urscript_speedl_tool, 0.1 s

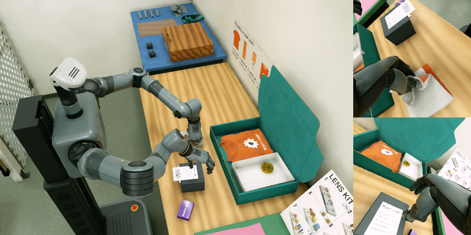R 40 1065 795, -1 100 0, 100 1 -5, 59, tips 17 9 123, 27 84 125, 6 85 125, -16 85 121. L 6 1169 1057, -12 90 42, -22 -44 87, 0, tips 17 -44 121, 25 -60 125, 6 -58 125, -13 -53 121. Base. Camera 1214, -4 69 72, 100 6 0

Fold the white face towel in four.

speedl(in_tool([0.000, 0.000, 0.000, 0.00, 0.00, 0.00]), a=5) # right
rq_move(96) # right
set_thumb([0.000, 0.000, 0.000]) # right
set_index([0.000, 0.000, 0.000]) # right
set_middle([0.000, 0.000, 0.000]) # right
set_ring([0.000, 0.000, 0.000]) # right
speedl(in_tool([0.002, -0.005, 0.002, 0.00, 0.00, 0.00]), a=5) # left
rq_move(255) # left
set_thumb([0.000, 0.000, 0.000]) # left
set_index([0.000, 0.000, 0.000]) # left
set_middle([0.000, 0.000, 0.000]) # left
set_ring([0.000, 0.000, 0.000]) # left
set_base([0.000, 0.000, 0.00])
